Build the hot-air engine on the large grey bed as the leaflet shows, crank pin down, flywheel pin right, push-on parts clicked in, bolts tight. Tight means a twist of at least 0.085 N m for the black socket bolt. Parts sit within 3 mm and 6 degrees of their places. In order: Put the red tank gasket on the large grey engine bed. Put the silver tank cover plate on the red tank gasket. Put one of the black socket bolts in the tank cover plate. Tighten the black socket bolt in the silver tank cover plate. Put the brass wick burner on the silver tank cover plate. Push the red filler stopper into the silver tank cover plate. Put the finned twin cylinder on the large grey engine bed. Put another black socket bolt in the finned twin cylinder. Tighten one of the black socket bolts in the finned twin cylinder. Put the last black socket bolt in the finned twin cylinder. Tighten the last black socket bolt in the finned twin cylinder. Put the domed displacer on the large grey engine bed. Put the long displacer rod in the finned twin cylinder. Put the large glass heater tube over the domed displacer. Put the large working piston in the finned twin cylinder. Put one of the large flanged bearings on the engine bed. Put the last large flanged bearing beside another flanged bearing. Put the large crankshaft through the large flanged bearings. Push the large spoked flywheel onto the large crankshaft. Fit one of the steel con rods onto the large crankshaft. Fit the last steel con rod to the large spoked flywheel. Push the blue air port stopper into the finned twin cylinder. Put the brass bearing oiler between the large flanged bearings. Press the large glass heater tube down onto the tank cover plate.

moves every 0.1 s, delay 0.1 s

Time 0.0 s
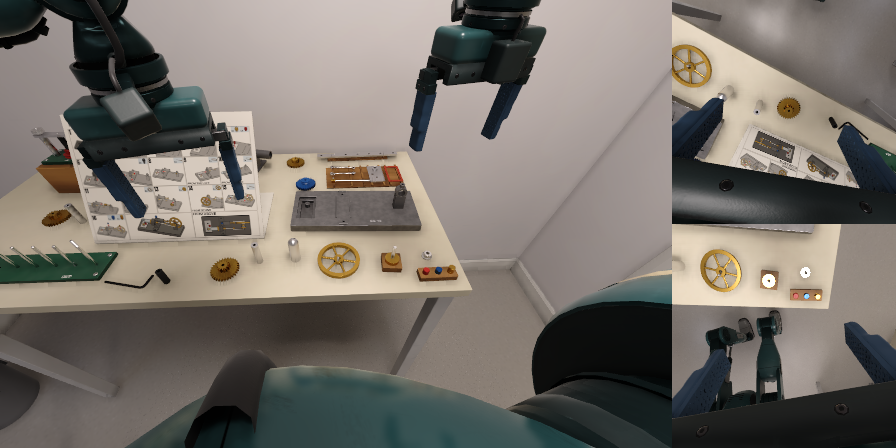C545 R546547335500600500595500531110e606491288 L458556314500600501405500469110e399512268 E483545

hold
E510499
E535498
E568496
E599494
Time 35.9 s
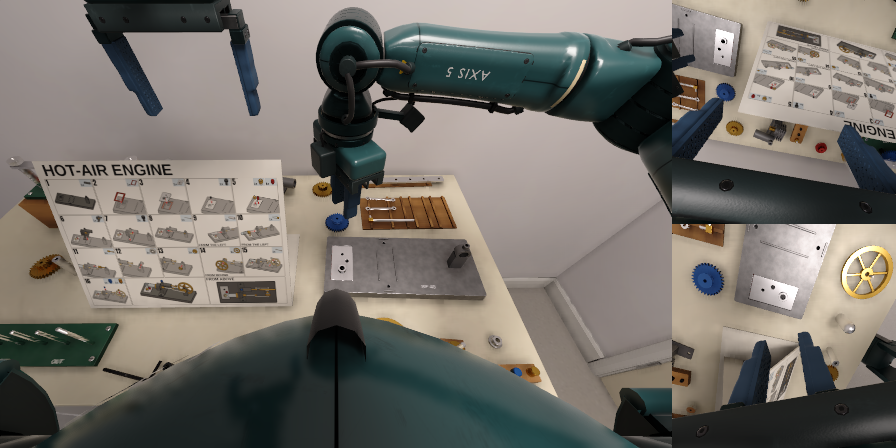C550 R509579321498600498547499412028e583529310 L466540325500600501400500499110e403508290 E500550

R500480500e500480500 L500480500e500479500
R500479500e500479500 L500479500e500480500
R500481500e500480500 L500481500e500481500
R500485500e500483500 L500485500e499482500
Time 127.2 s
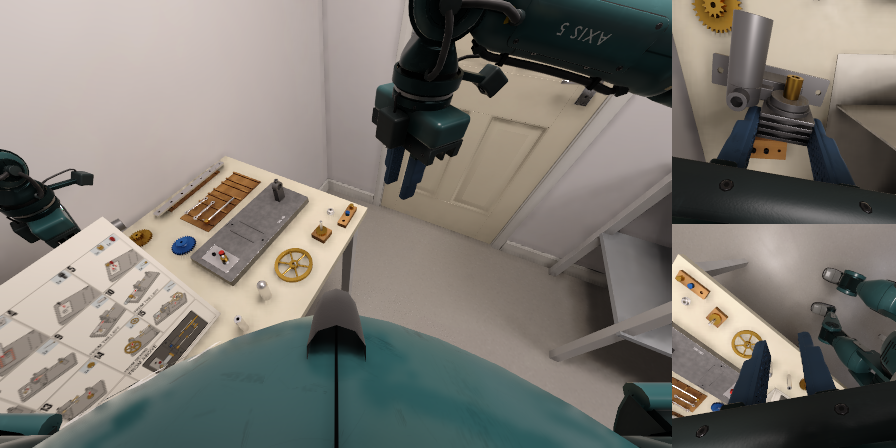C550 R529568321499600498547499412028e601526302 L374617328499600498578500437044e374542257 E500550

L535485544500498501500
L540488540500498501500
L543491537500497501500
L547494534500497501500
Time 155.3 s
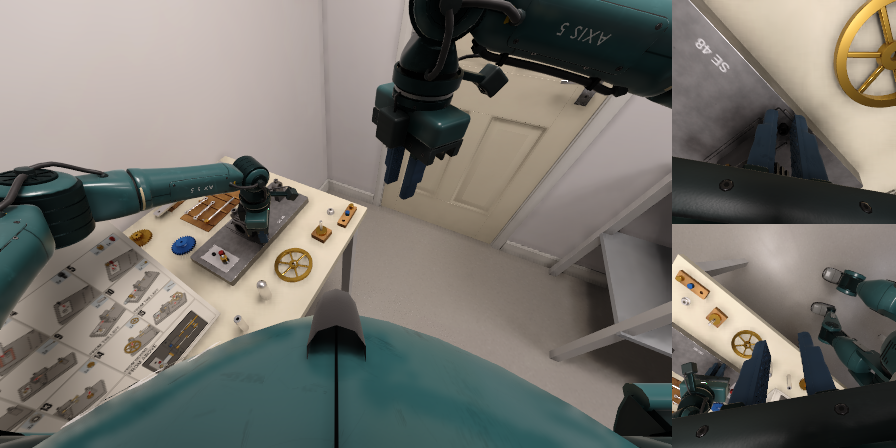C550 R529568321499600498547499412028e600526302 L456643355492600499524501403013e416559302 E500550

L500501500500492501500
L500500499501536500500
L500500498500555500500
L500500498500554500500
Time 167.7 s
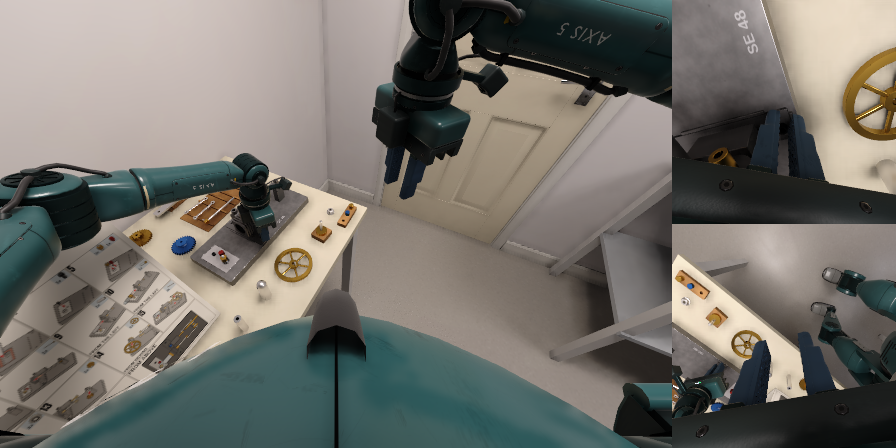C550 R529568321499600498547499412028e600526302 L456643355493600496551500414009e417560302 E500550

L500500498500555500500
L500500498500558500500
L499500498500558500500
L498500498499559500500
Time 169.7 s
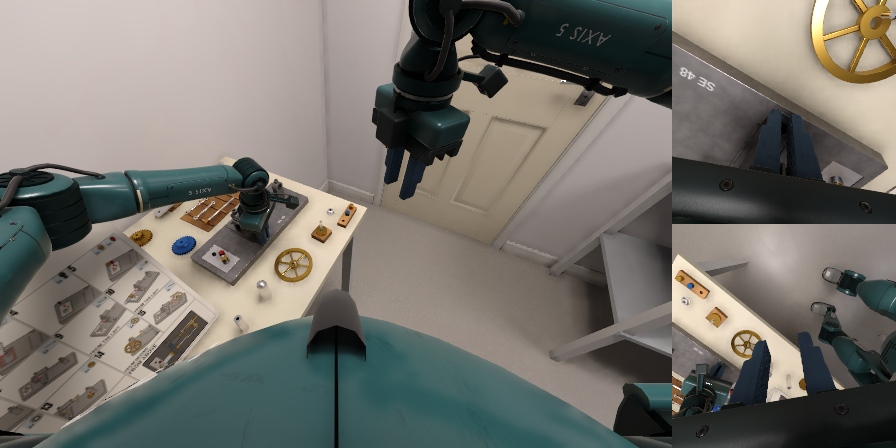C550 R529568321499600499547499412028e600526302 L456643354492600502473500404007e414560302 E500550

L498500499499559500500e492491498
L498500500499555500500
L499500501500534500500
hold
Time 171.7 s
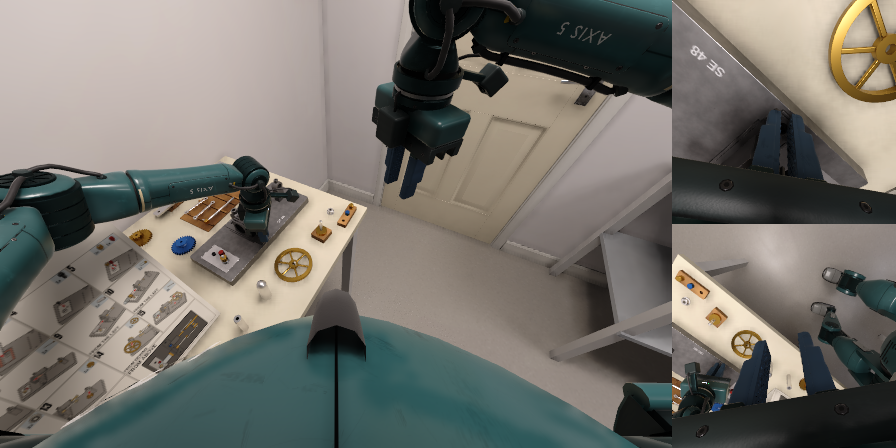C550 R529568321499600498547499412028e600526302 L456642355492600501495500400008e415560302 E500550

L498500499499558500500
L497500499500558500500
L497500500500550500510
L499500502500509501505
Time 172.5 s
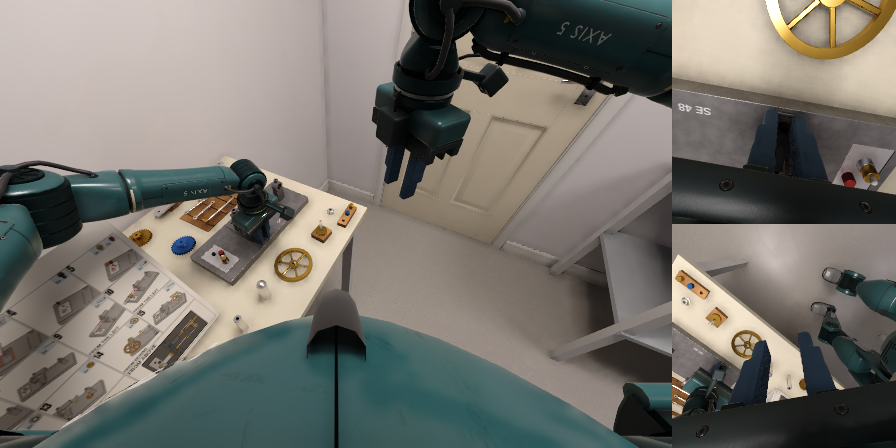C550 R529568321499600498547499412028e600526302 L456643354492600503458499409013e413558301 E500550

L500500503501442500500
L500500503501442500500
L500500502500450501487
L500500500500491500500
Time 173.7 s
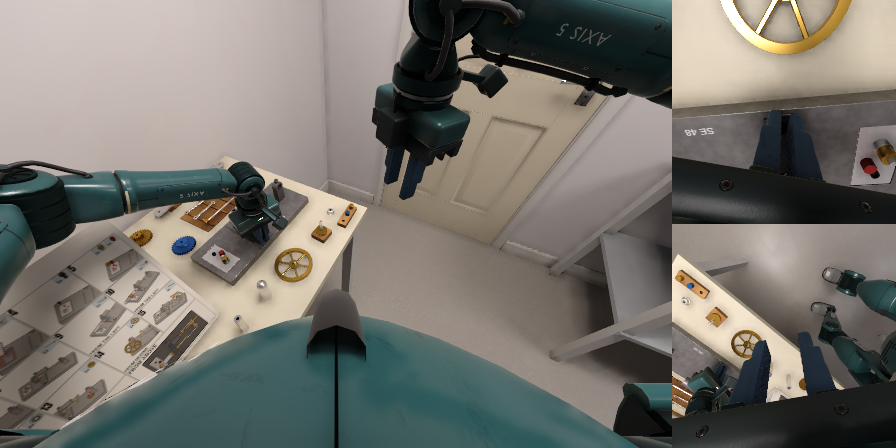C550 R529568321499600498547499412028e600526302 L455643353494600506420499440007e412557301 E500550

L501500504500465500500
L503501502500445500500
L502500502501441500500
L501500503501441500500
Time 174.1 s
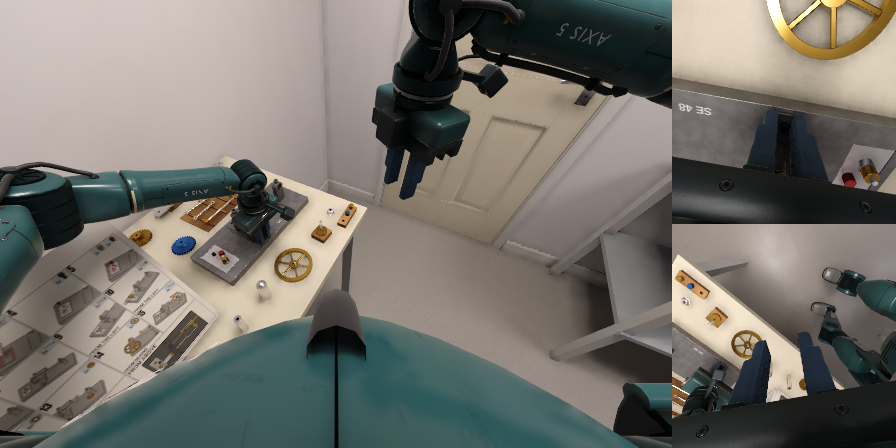C550 R529568321499600498547499412028e600526302 L456643354492600503459500409013e413559301 E500550

L500500503500442500500
L499500503500442500500e506502502
L499499502501450501486
L500500500501491501500
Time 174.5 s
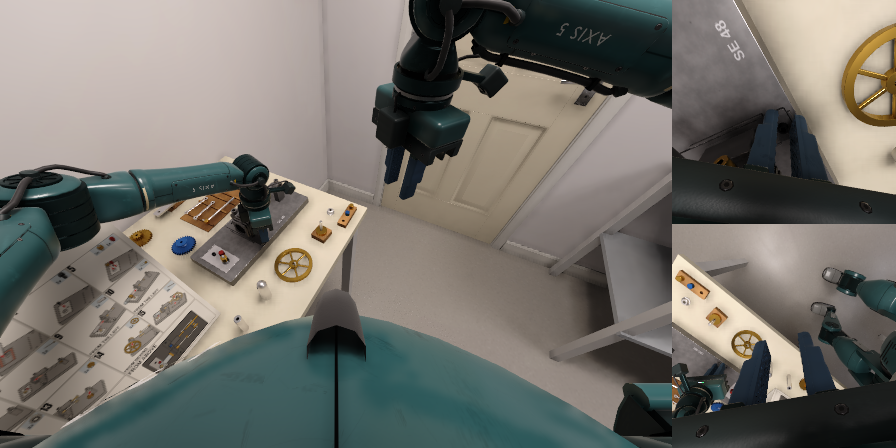C550 R529568321499600498547499412028e600526302 L456643355492600497544500410013e416561302 E500550

L501500498500536500500
L501500498499555499500
L500500498499559499500
L499500498500559500500
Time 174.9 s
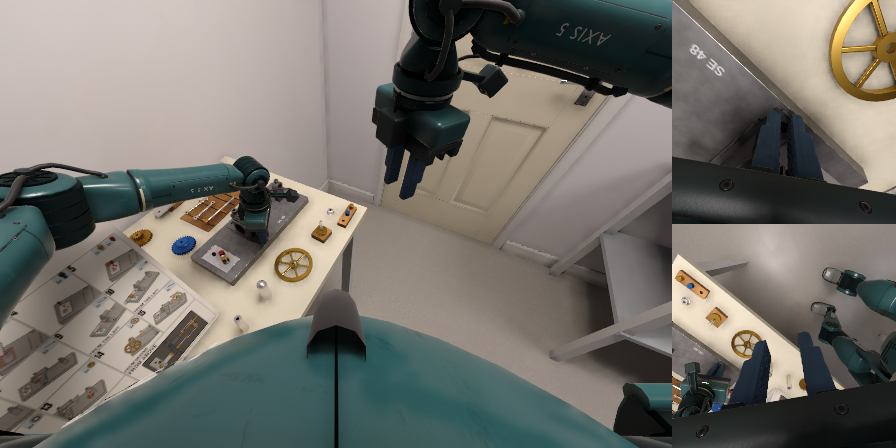C550 R529568321499600498547499412028e600526302 L456643355492600500495500400008e415560302 E500550

L499500498500558500500
L498500499499558500500
L498500500499550500510
L500500501500509500505
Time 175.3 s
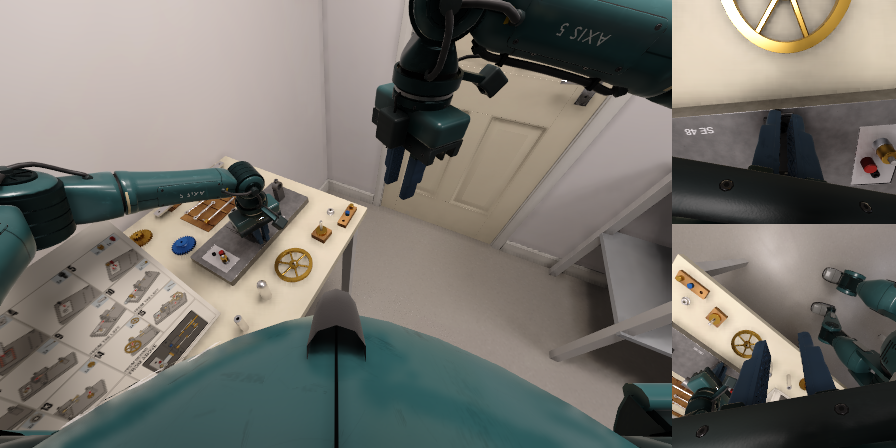C550 R529568321499600498547499412028e600526302 L455643353494600506420499440008e411558300 E500550

L502500503501464500500e507501504
L502501503500445500500
L501500503500442500500
L501500502501442500500
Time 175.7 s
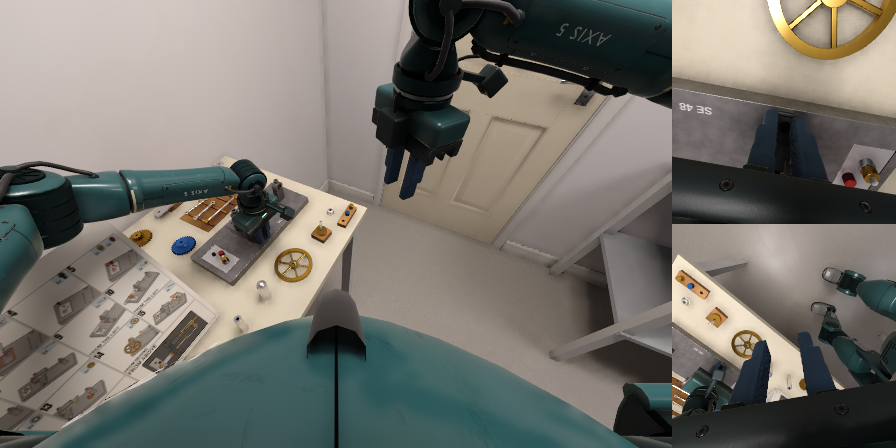C550 R529568321499600498547499412028e600526302 L456643354493600503459500409013e413558301 E500550

L500500503501442501500
L499500503500441500500
L500500502501450500486
L500500500500492500500
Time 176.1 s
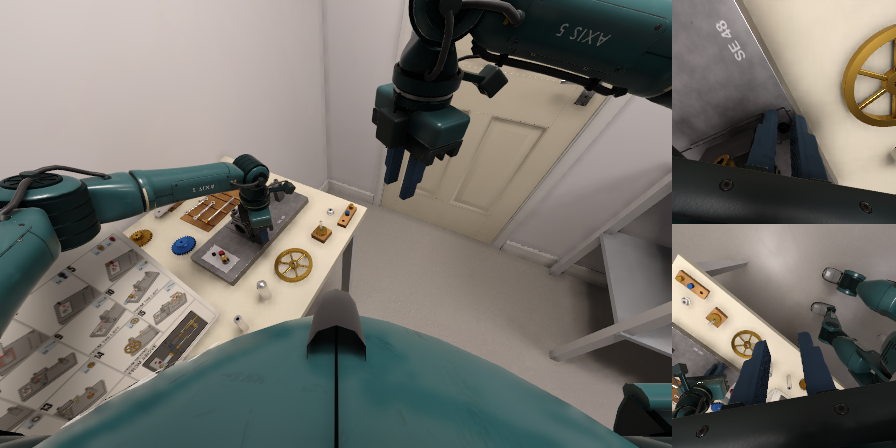C550 R529568321499600498547499412028e600526302 L455643356493600497544501410013e416561302 E500550

L501500498500536500500
L500500497500555500500
L499500498499559500500
L498500498499559500500e493492499
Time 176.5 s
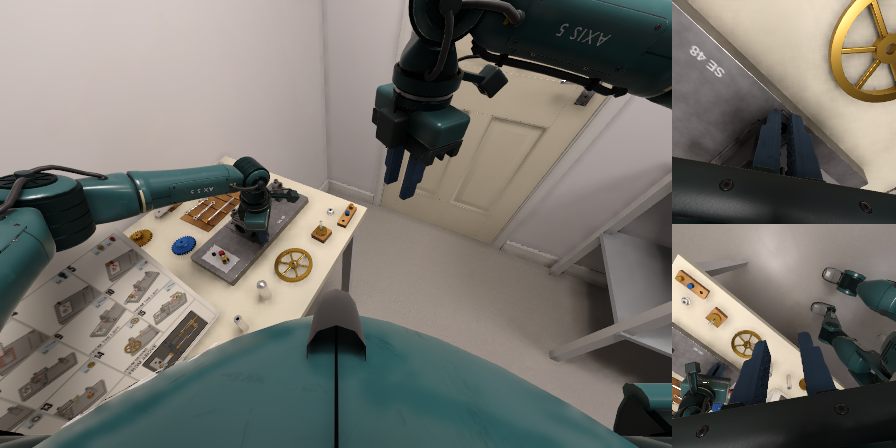C550 R529568321499600498547499412028e600526302 L456643355492600501495500400007e415560302 E500550

L498500499500559500500
L497500499500558500500
L497500500500554500500
L498500501500533500500
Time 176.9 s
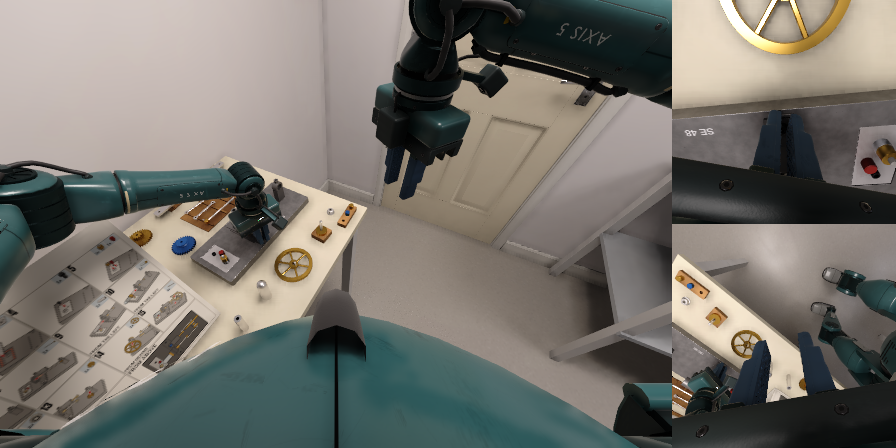C550 R529568321499600498547499412028e600526302 L455643353495600506419499441007e411557301 E500550

L500500502500512500500
hold
hold
L501500503501475500510
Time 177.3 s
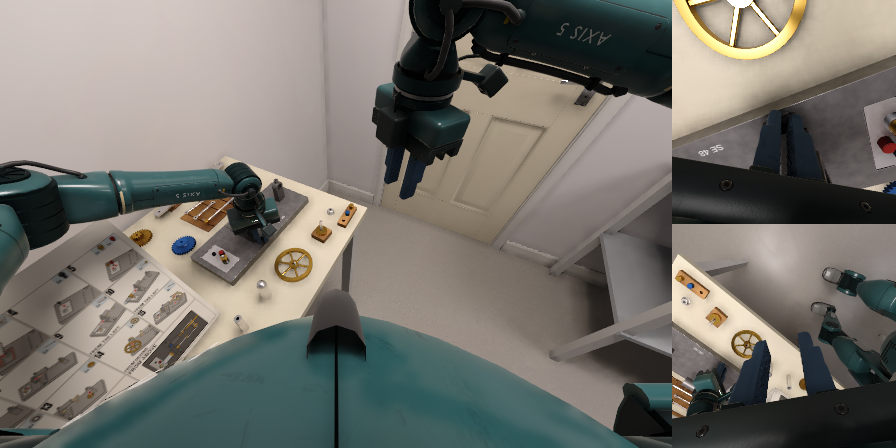C550 R529568321499600498547499412028e600526302 L455643353496600506409499458007e410557300 E500550

L502500504501450500506
L502500504501442500500
L502500503501441500500
L501500503500441501500
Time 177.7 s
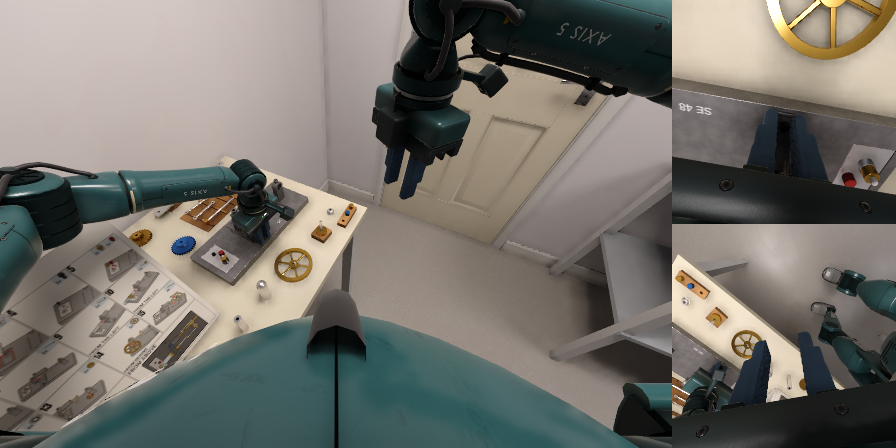C550 R529568321499600498547499412028e600526302 L455643354492600503459500409013e413558301 E500550

L501500503500442500500
L500500503501442500500e505501502
L499500502501449501486
L500500501501487500500
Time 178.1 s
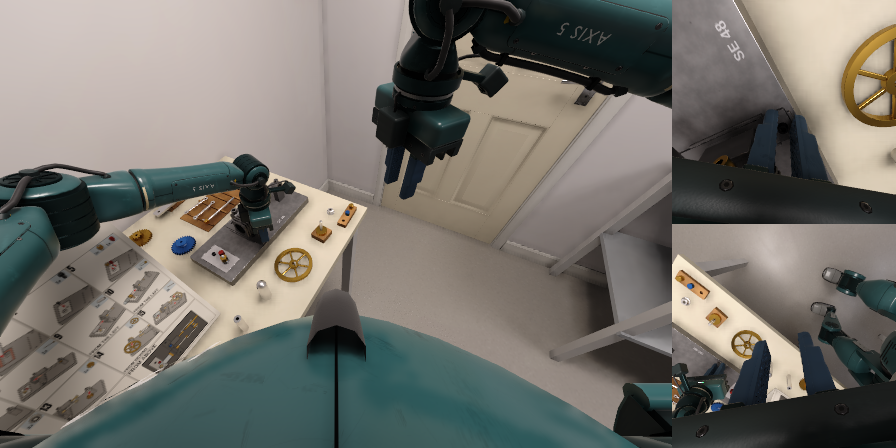C550 R529568321499600498547499412028e600526302 L456643355492600497544501410013e416560302 E500550

L500500499500527500500
L500500498500545500500
L500500498500548500500
L499500498499547500500
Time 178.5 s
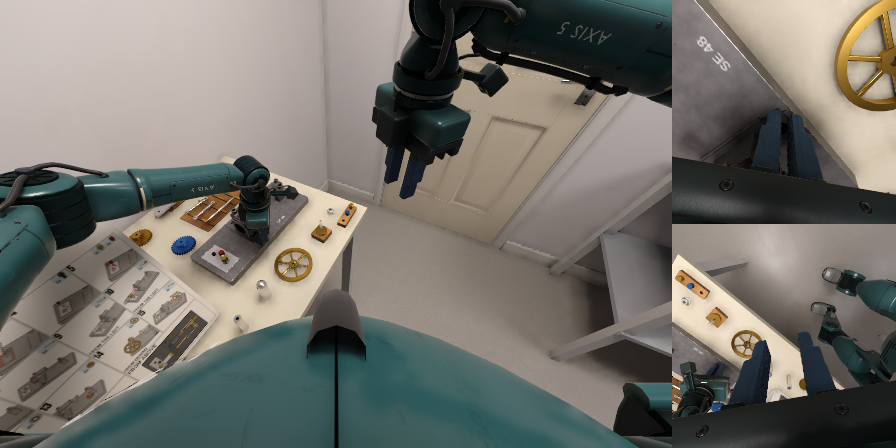C550 R529568321499600498547499412028e600526302 L456643355492600500508501400008e416560302 E500550

L499500499499544500500
L499500500500528500500
hold
L499500502500502500500
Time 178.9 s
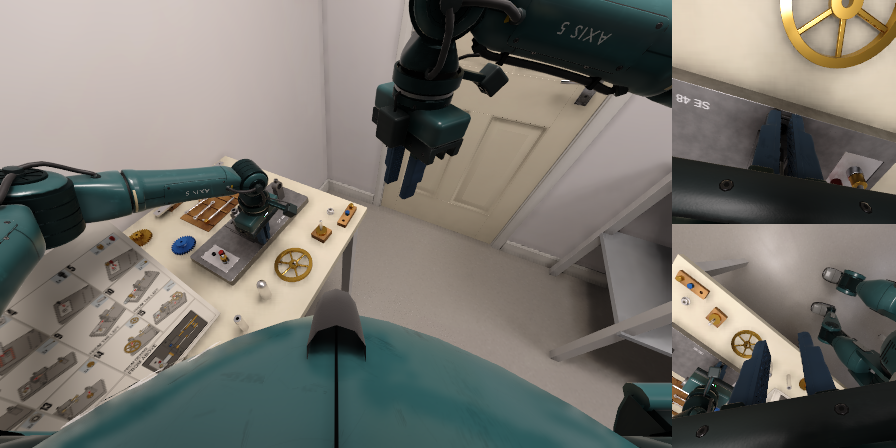C550 R529568321499600498547499412028e600526302 L456643354493600503458500409008e413559301 E500550

hold
hold
L498500501501520500500
L497500501501536500500
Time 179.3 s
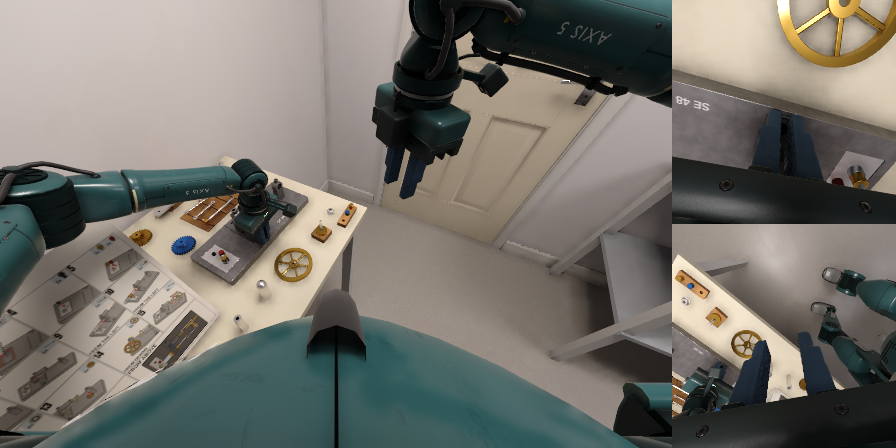C550 R529568321499600498547499412028e600526302 L456643354493600503454499411008e413558301 E500550

L497500502500525501500
L495499505501508501500
L495500506
hold
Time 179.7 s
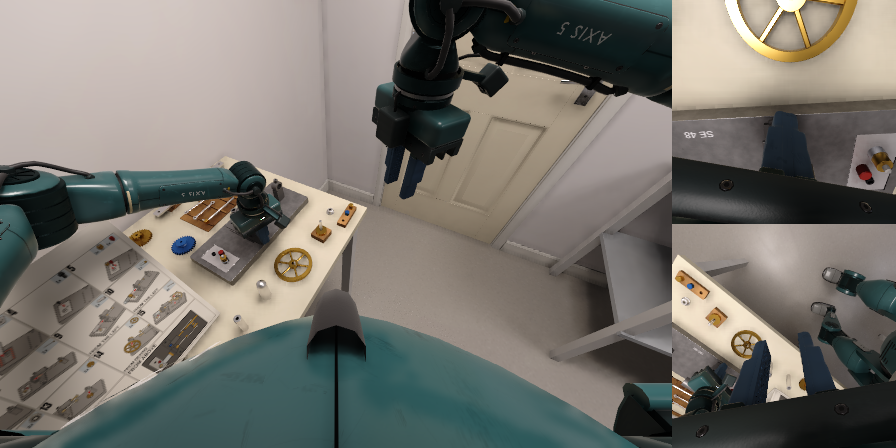C550 R529568321498600499547499412028e600526302 L456643352495600504428499430000e412558301 E500550

hold
L500501501500500500500
hold
hold
hold
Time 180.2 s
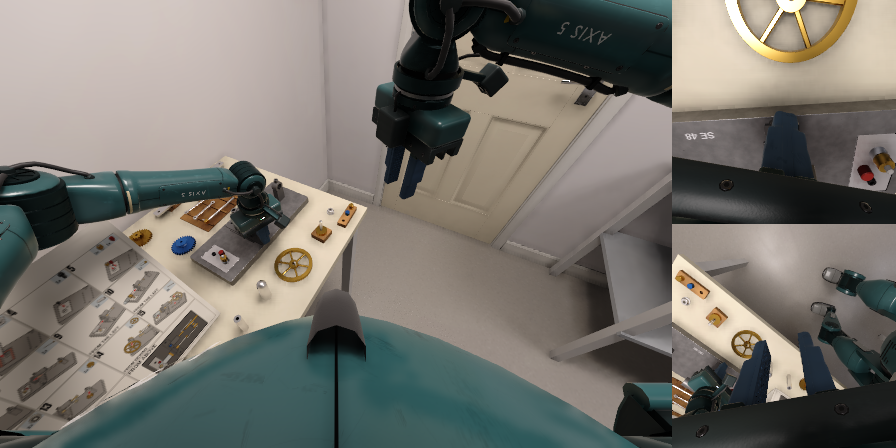C550 R529568321499600498547499412028e600526302 L457643352495600503428499431000e412558301 E500550

L499500500
L499500500500500500516
hold
hold
hold
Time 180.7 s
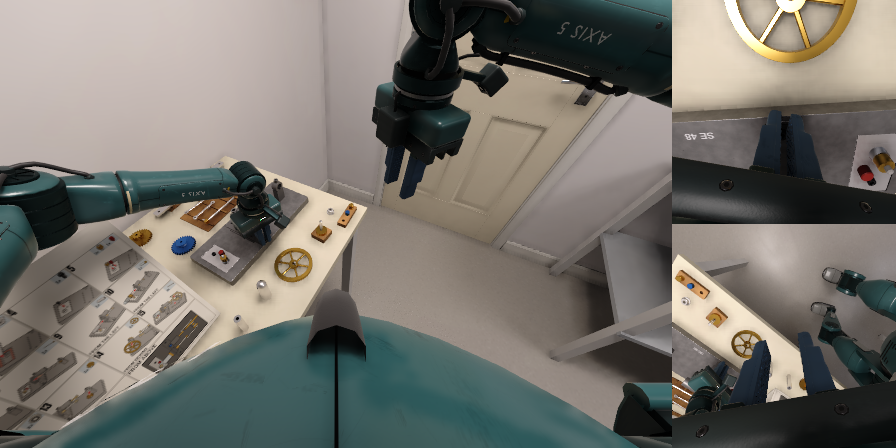C550 R529568321499600498547499412028e600526302 L457643352495600503428499431012e412558301 E500550

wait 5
L500500499
hold
hold
L499500501500498500500
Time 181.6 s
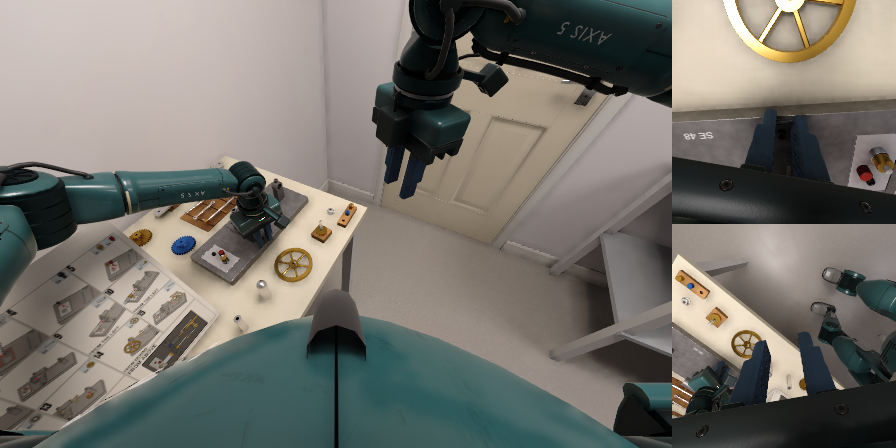C550 R529568321499600498547499412028e600526302 L457643352495600504428499431016e412558300 E500550

L498500502502493500500
L496500503503486501500
L496500504502475501500
L497500504500463500497
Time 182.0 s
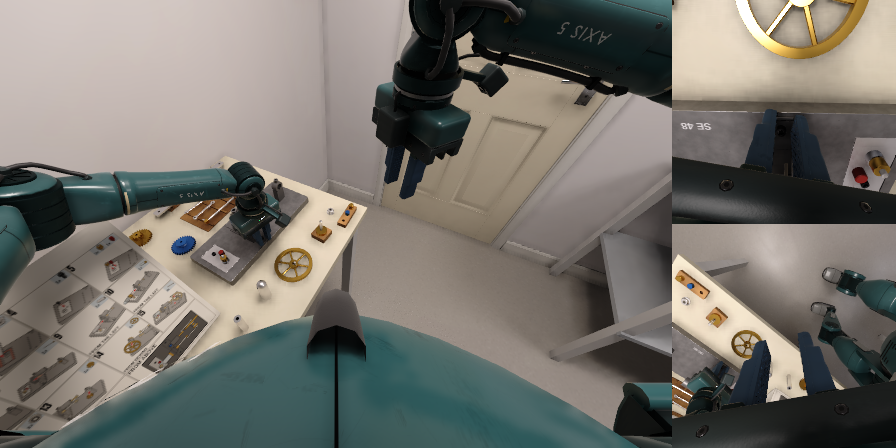C550 R529568321499600498547499412028e600526302 L456643353494600505436500423016e411558300 E500550

L498500503500453499500
L499500502500447500500
L500500502500446500500
L500500502500449500487
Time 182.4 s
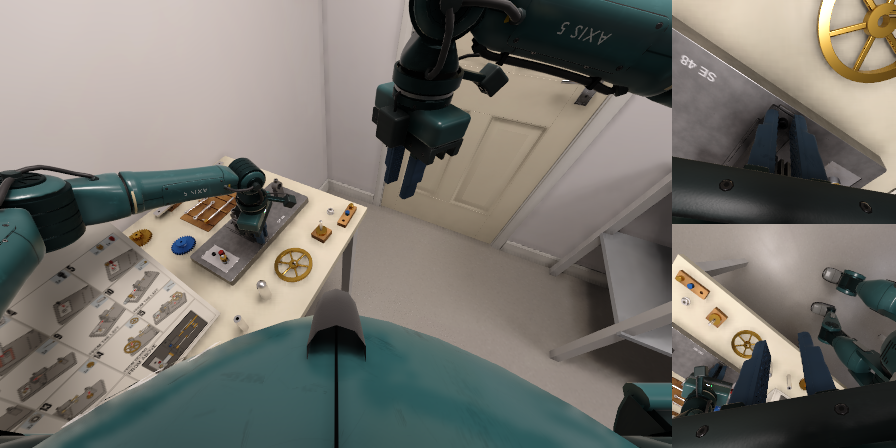C550 R529568321499600498547499412028e600526302 L455643354492600501499501400013e413560301 E500550

L499500501500468500500
hold
hold
L500500500500503500500
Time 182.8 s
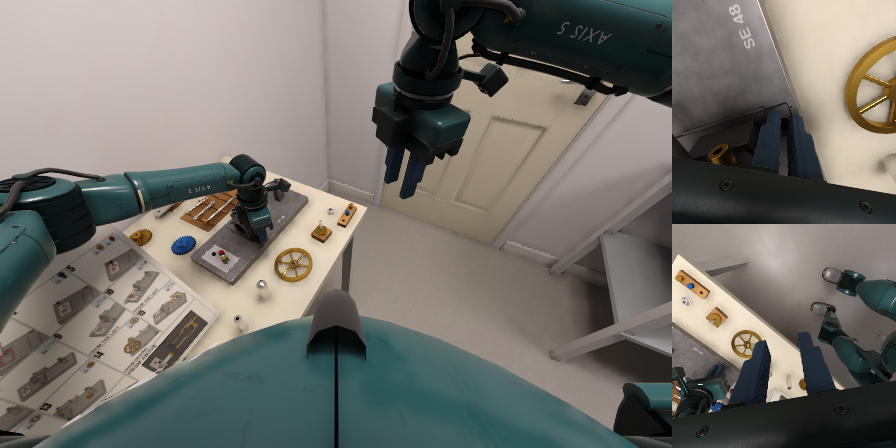C550 R529568321499600498547499412028e600526302 L455643355493600497547501412008e415561301 E500550

L500500499500519500500
L500500499501537500500
L500500499500545500500
L500500498500543500500
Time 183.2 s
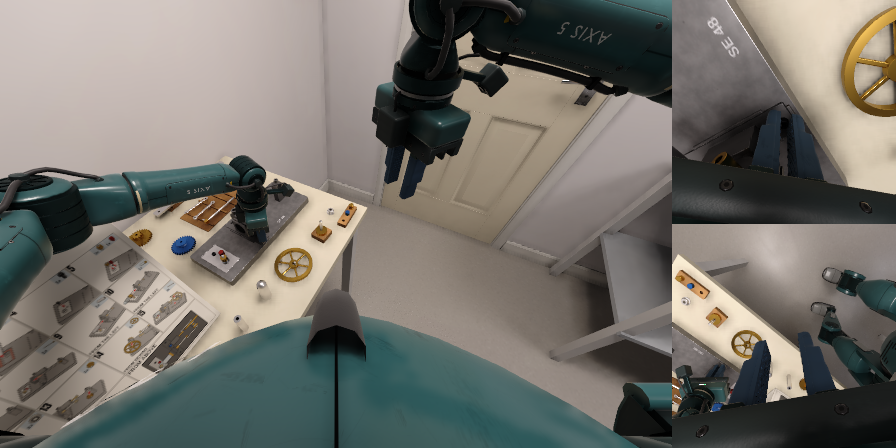C550 R529568321499600498547499412028e600526302 L455643355493600500520501402008e414561301 E500550

L500500499500526500500
L501500499
hold
hold
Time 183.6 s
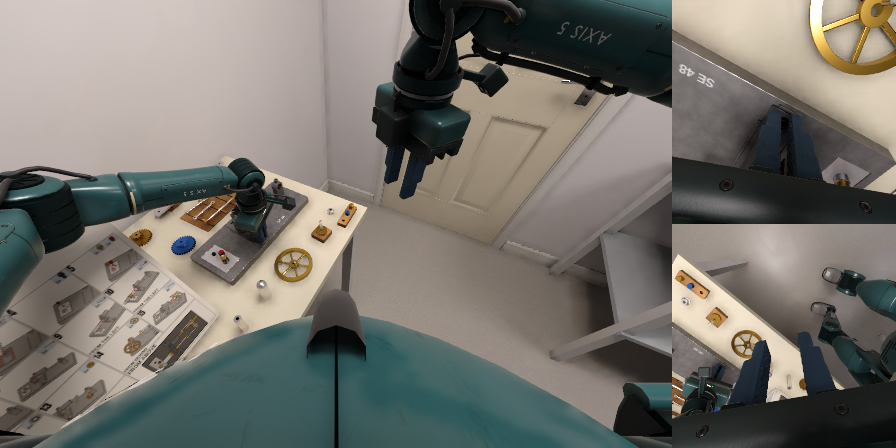C550 R529568321499600498547499412028e600526302 L455643355493600503479501402007e413560300 E500550

L500500498500520500500
L500500498500536500500
L500500498500526501500
hold
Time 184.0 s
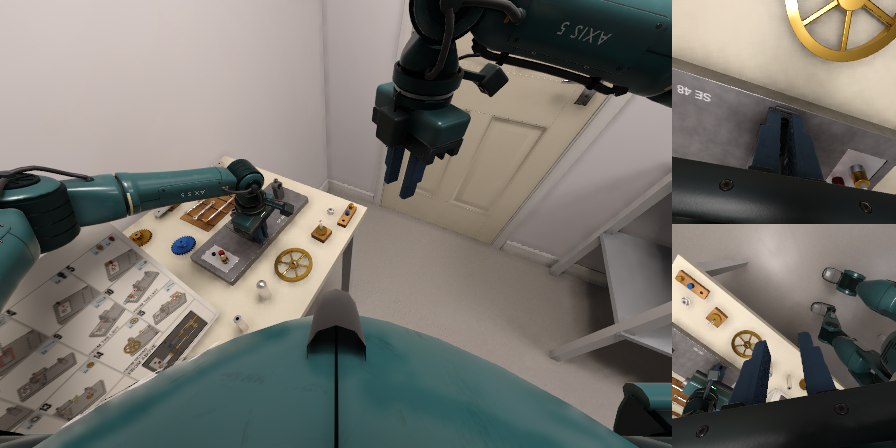C550 R529568321499600498547499412028e600526302 L455643354494600505454502411008e411559300 E500550

L500500499499502500500
hold
hold
L499500498500519500500e498494501
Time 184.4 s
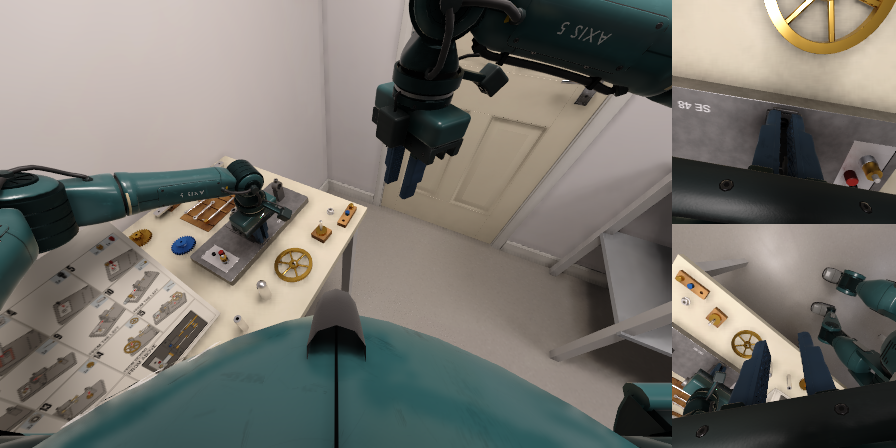C550 R529568321499600498547499412028e600526302 L455643354494600505446501416008e411559300 E500550

L499500498500535500500
L499500498500525500500
L499500499500509501500
L499500499
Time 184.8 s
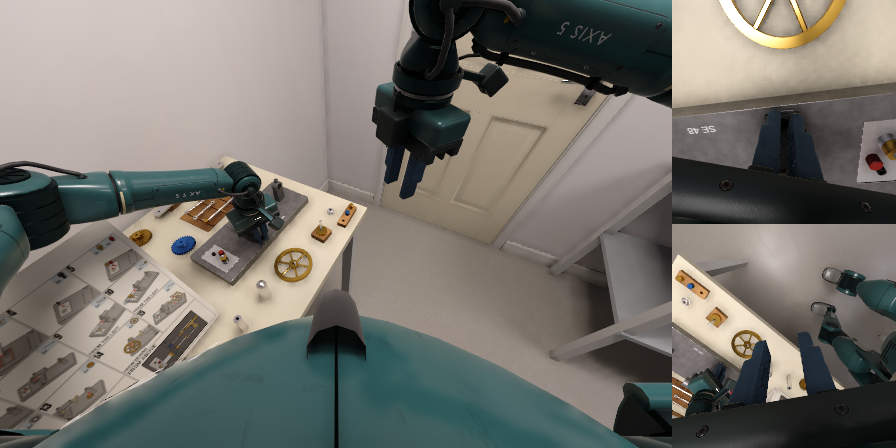C550 R529568321499600498547499412028e600526302 L455643354496600507422501438008e410557300 E500550

hold
L499500499499500500510
L499500499499500500508
hold
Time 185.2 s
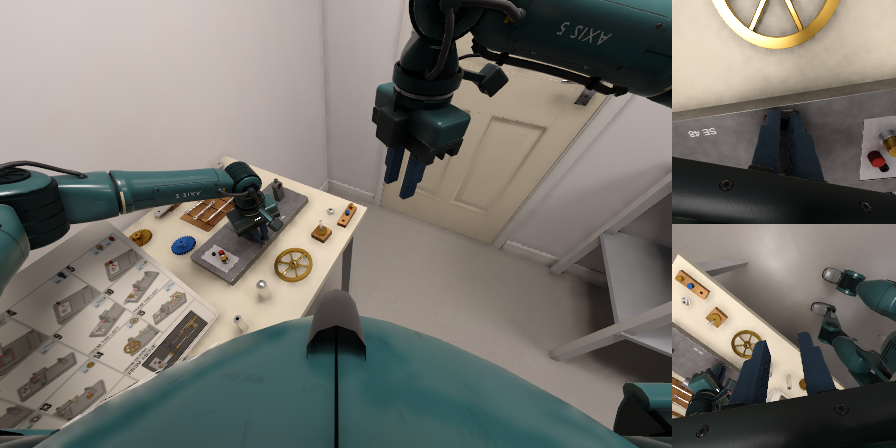C550 R529568321499600498547499412028e600526302 L454643354495600507421500439013e410557300 E500550

hold
hold
hold
L500488500
L500477499
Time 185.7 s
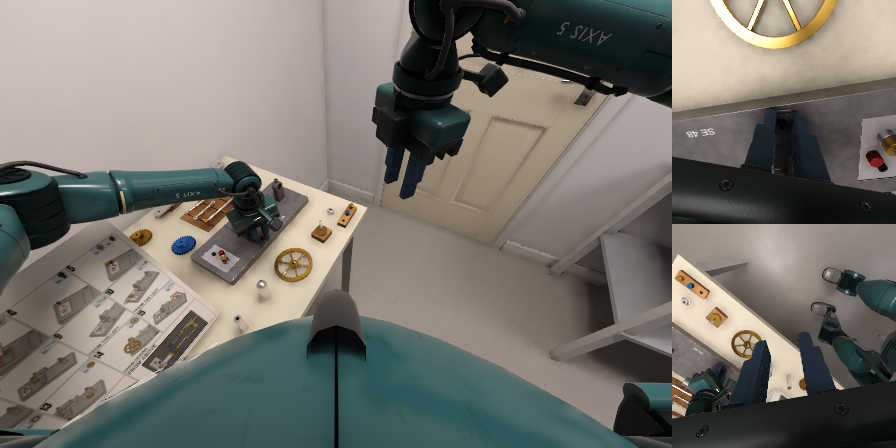C550 R529568321499600498547499412028e600526302 L454643354495600507421500439016e410557300 E500550

L499473491
L499474482
L498471469
L498467465500500500506
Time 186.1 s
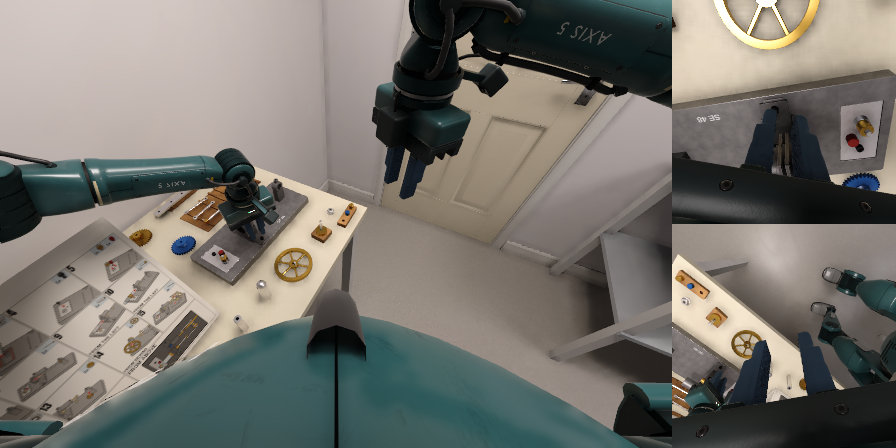C550 R529568321499600498547499412028e600526302 L454632350495600507421500439016e405551298 E500550

L500463494
L500465526499498500500
L491477533499489499500
L478491525500479498500
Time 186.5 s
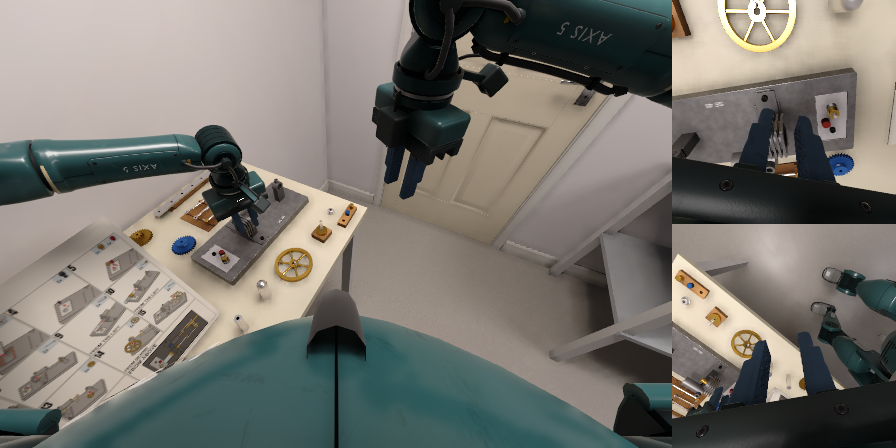C550 R529568321499600498547499412028e600526302 L454616347495600507422501438022e401544296 E500550

L467500511501470497500
L461505500501464497500
L459507496501462497500
L460508495501462497500
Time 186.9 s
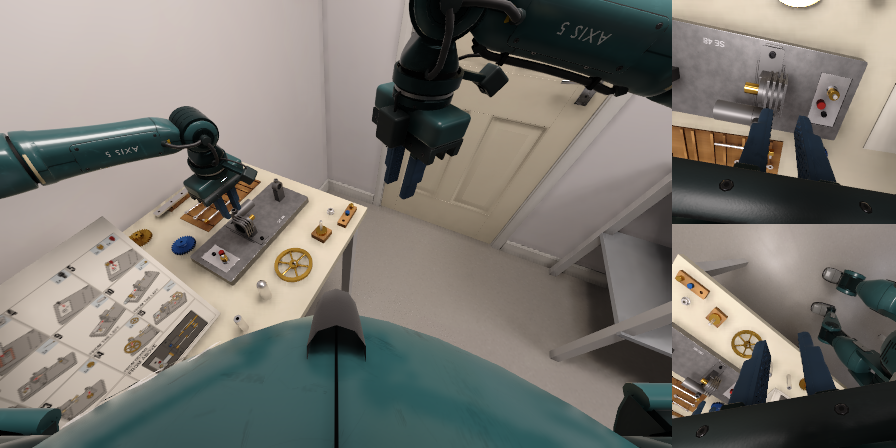C550 R529568321499600498547499412028e600526302 L441615353497600506455504411022e396545292 E500550

L460508493500462497500
L460506492500463498500
L461507491500462498500e484498480
L462507490500462498500
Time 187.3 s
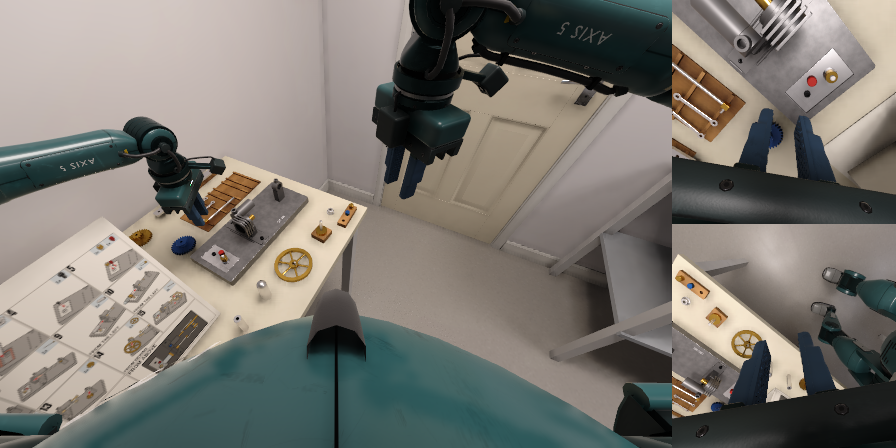C550 R529568321499600498547499412028e600526302 L422618349498600505512505401022e388546283 E500550

L462507489499462497500
L462507487499462497500
L463506487500463498500
L464507486499462498500
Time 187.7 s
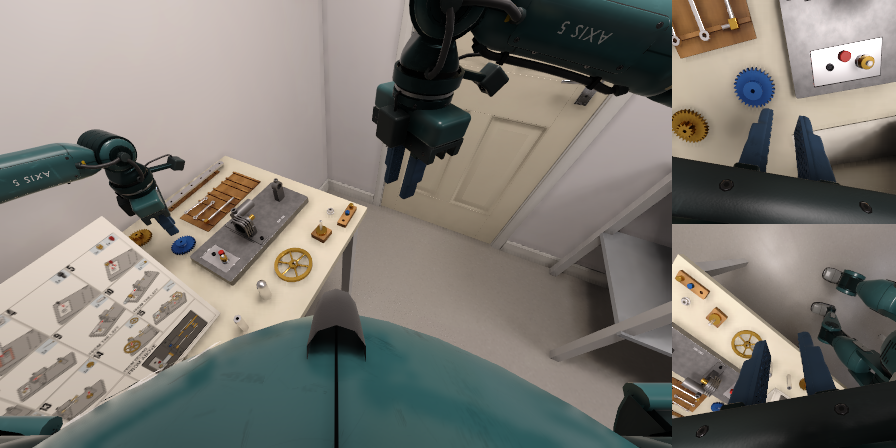C550 R529568321499600498547499412028e600526302 L405621344500600504566503425022e382546274 E500550

L464507484499462498500
L464507483499462498500
L465507482498462498500
L466507482498463499500
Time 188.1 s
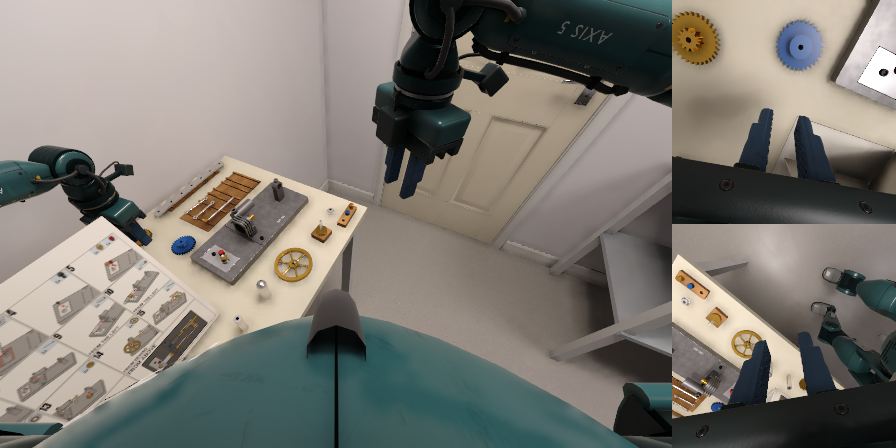C550 R529568321499600498547499412028e600526302 L389624337502600503597499474022e377546265 E500550

L466507480498462499500
L466507479499462498500
L466507478498463499500
L466507477498462499500
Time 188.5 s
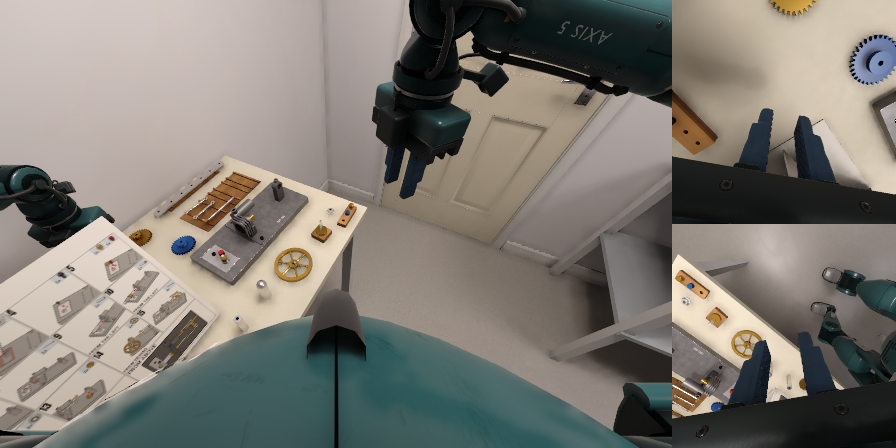C550 R529568321499600498547499412028e600526302 L374627328503600502595496532022e374546257 E500550

L468507476498462499500
L468506474497462499500
L468506473497462499500
L469507473498463499500
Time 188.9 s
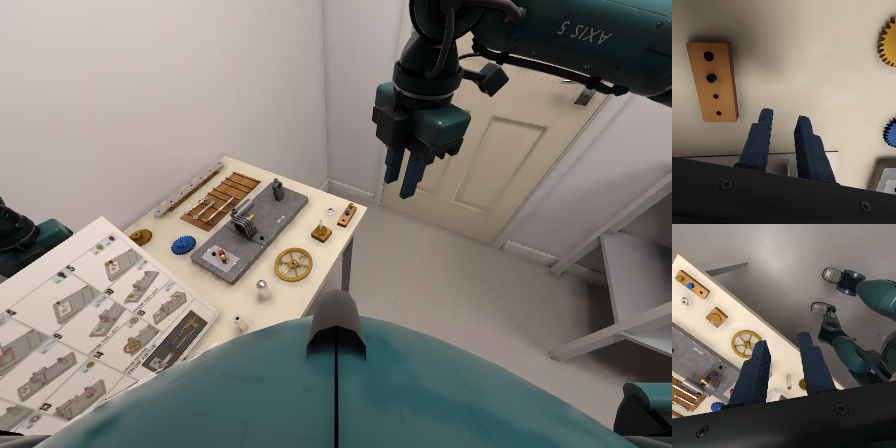C550 R529568321499600498547499412028e600526302 L359630317505600500561497579022e373545250 E500550

L473506475498467499500
L477505478497472499500
L483504484498479500500
L489503489499486500500
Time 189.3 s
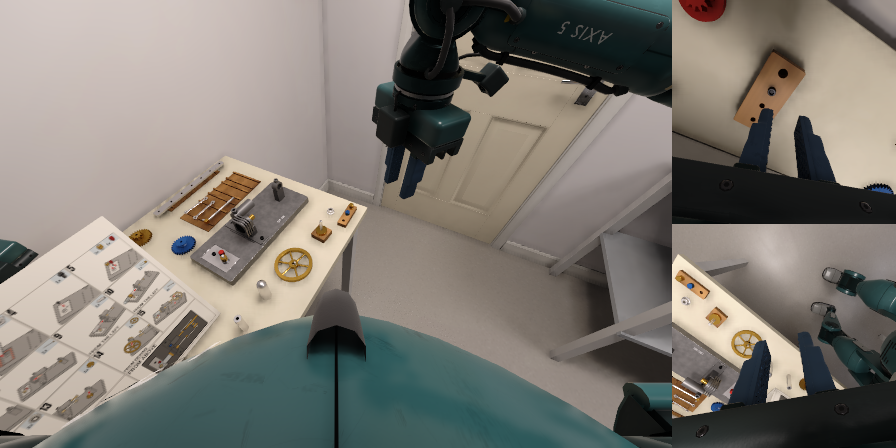C550 R529568321499600498547499412028e600526302 L347633306506600500513499599022e372544245 E500550

L494501494499493500500
hold
hold
hold
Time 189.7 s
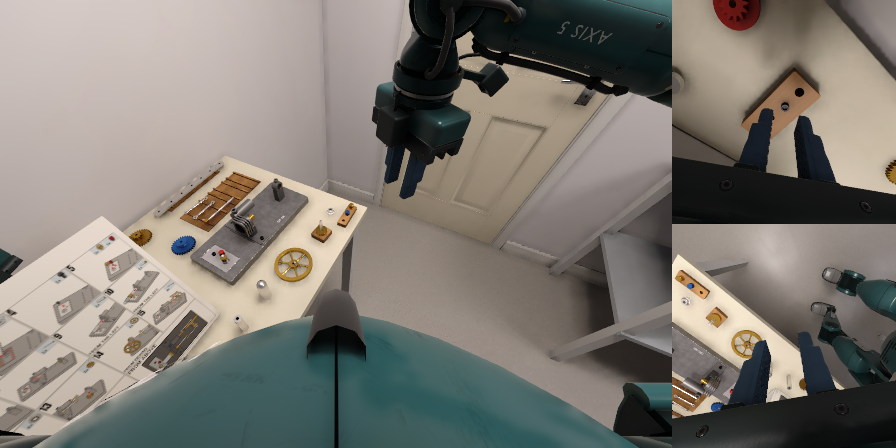C550 R529568321499600498547499412028e600526302 L344634303507600499500501600022e372544244 E500550

hold
L501510500
L501519500
L501520501
L501516500e502502508
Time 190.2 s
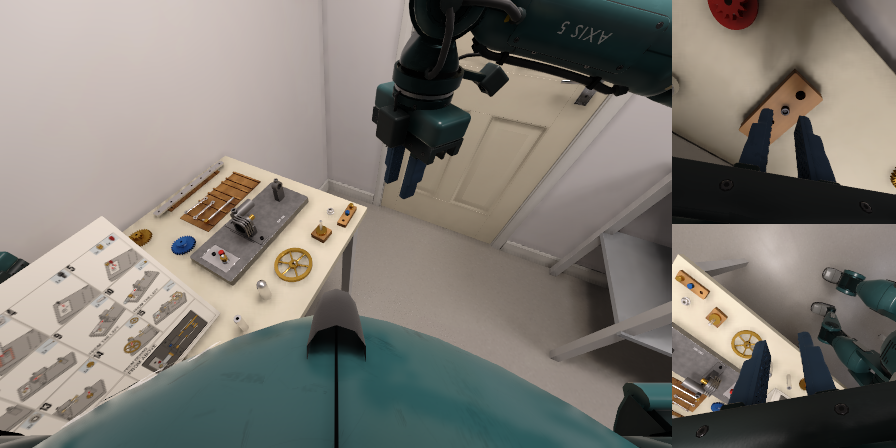C550 R529568321499600498547499412028e600526302 L344638303507600499500501600022e372546246 E500550

L501514500
L500512500
L500508499
L500502500
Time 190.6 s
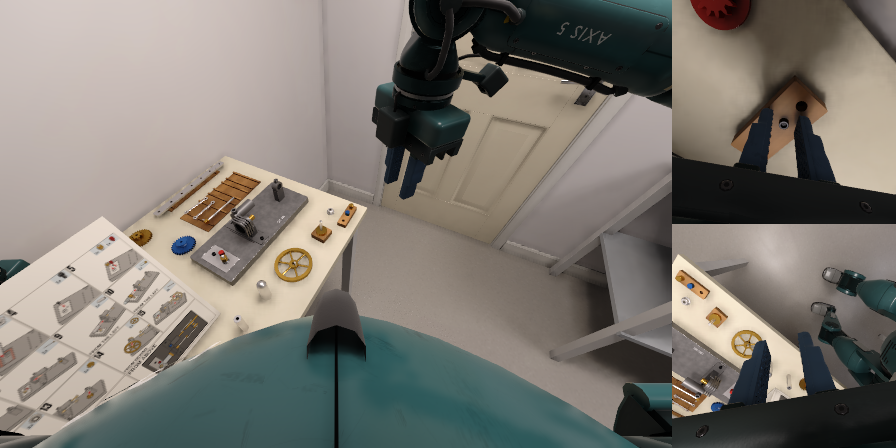C550 R529568321499600498547499412028e600526302 L345645303507600499501501600022e373548250 E500550

hold
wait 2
L500500500500500500478
hold
hold
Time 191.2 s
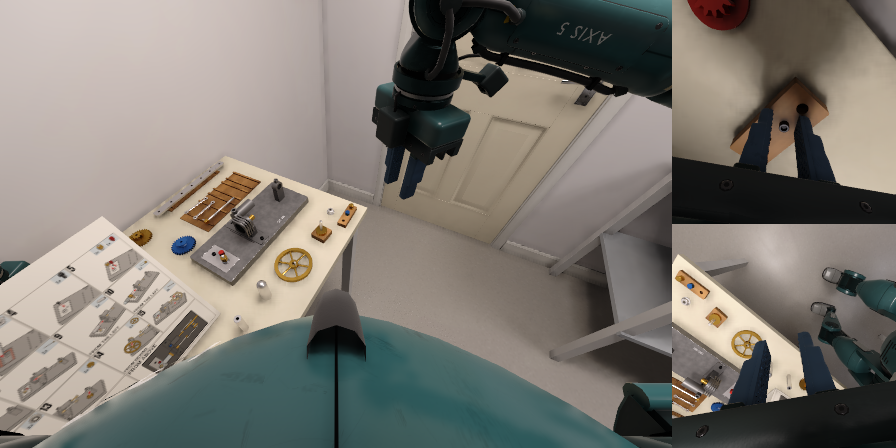C550 R529568321499600498547499412028e600526302 L345645303506600499501501600018e373548250 E500550

hold
hold
hold
L500491500
L501482501
